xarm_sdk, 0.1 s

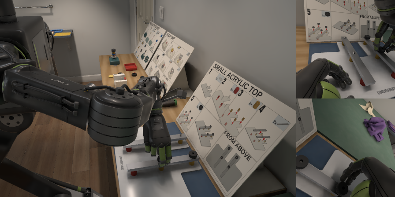R 432 -258 59, 0 1 -100, -3 -100 -1, 29, tips 16 25 124, 24 69 125, 6 70 126, -10 43 56, -22 42 51. L 327 -89 28, 0 -71 -70, -100 1 -1, 20, tips 15 -29 124, 24 -64 125, 6 -65 125, -10 -40 67, -21 -39 60. Base. Camera 271 -755 544, 20 86 -47, 97 -23 0
right.set_servo_cartesian([431.8, -258.2, 59.4, -179.2, -0.2, -1.7])
right.set_gripper_position(261)
right.move_thumb(15.6, 24.8, 124.0)
right.move_index(24.3, 68.7, 124.9)
right.move_middle(6.1, 70.0, 125.6)
right.move_ring(-9.9, 42.8, 55.8)
right.move_little(-21.8, 41.6, 50.6)
left.set_servo_cartesian([326.9, -89.2, 27.8, -179.4, -45.2, -90.9])
left.set_gripper_position(179)
left.move_thumb(15.3, -29.2, 124.2)
left.move_index(23.7, -64.2, 125.4)
left.move_middle(6.5, -64.6, 125.3)
left.move_ring(-9.7, -40.0, 66.5)
left.move_little(-20.7, -38.9, 59.7)
base.move(0.0, 0.0, 0.0)

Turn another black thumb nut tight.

right.set_servo_cartesian([432.3, -258.7, 59.5, -179.2, -0.1, -0.7])
right.set_gripper_position(272)
right.move_thumb(15.7, 24.4, 124.0)
right.move_index(23.3, 69.7, 124.9)
right.move_middle(6.1, 70.2, 125.6)
right.move_ring(-9.9, 39.8, 58.8)
right.move_little(-21.8, 40.6, 51.6)
left.set_servo_cartesian([326.5, -88.5, 20.9, -180.7, -44.7, -90.0])
left.set_gripper_position(200)
left.move_thumb(15.2, -29.1, 123.8)
left.move_index(23.8, -63.8, 125.1)
left.move_middle(6.2, -69.9, 128.0)
left.move_ring(-9.9, -40.1, 65.9)
left.move_little(-21.2, -39.0, 59.8)
base.move(0.0, -0.1, 0.0)
